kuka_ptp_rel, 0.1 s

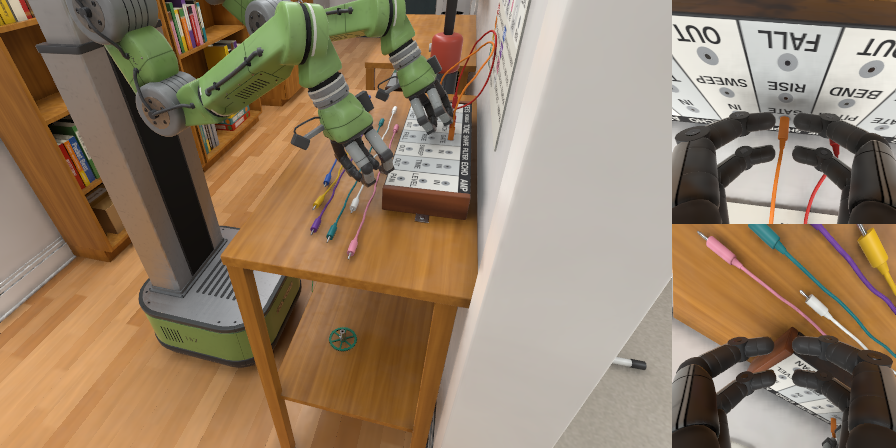R joints 6 15 -5 112 144 119 4, 575 -231 832, 43 4 -90, -60 76 -25, 15, tips 19 -16 130, 18 15 130, -18 15 130, -18 -16 131. L joints -22 11 39 54 15 -84 -42, 677 0 833, 56 -7 -83, -1 100 -9, 15, tips 18 16 131, 18 -16 130, -18 -16 131, -18 16 131. Torso joints 665. Base. Camera 689 -800 1183, -25 75 -61, 96 28 -4

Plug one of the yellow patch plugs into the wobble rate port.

R: PTP_REL {A1 -1.45, A2 0.19, A3 0.62, A4 -0.26, A5 -5.35, A6 3.48, A7 -3.45}
R: GRIP(15.4)
L: PTP_REL {A1 -0.56, A2 -2.92, A3 2.15, A4 2.39, A5 0.60, A6 -2.16, A7 1.12}
L: GRIP(15.0)
